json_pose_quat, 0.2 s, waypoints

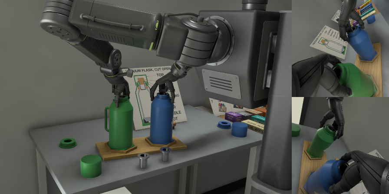R 412 -27 196, 0 0 -100, 90 44 0, 68, tips 11 0 104, 20 81 105, 6 81 104, -9 34 53, -18 33 48. L 465 133 197, 0 2 -100, -54 84 1, 67, tips 12 -2 104, 20 -81 105, 4 -80 104, -8 -34 52, -18 -33 48. Base. Camera -402 738 501, 74 -62 -26, -63 -77 3
{"right": {"position": [0.412, -0.027, 0.196], "rotation": [0.002, 0.529, 0.848, 0.001], "gripper": 0.068, "thumb": [0.011, 0.000, 0.104], "index": [0.020, 0.081, 0.105], "middle": [0.006, 0.081, 0.104], "ring": [-0.009, 0.034, 0.053], "little": [-0.018, 0.033, 0.048]}, "left": {"position": [0.465, 0.133, 0.197], "rotation": [0.004, -0.283, 0.959, 0.008], "gripper": 0.067, "thumb": [0.012, -0.002, 0.104], "index": [0.020, -0.081, 0.105], "middle": [0.004, -0.080, 0.104], "ring": [-0.008, -0.034, 0.052], "little": [-0.018, -0.033, 0.048]}, "base": [0.000, 0.000, 0.000]}

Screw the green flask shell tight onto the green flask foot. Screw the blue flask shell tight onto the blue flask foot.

{"right": {"position": [0.412, -0.028, 0.184], "rotation": [0.002, 0.713, 0.701, 0.000], "gripper": 0.053, "thumb": [0.012, 0.009, 0.105], "index": [0.020, 0.076, 0.106], "middle": [0.005, 0.074, 0.105], "ring": [-0.009, 0.035, 0.053]}, "left": {"position": [0.466, 0.134, 0.184], "rotation": [-0.001, -0.056, 0.998, 0.001], "gripper": 0.052, "thumb": [0.013, -0.012, 0.104], "index": [0.020, -0.077, 0.106], "middle": [0.005, -0.072, 0.105]}}
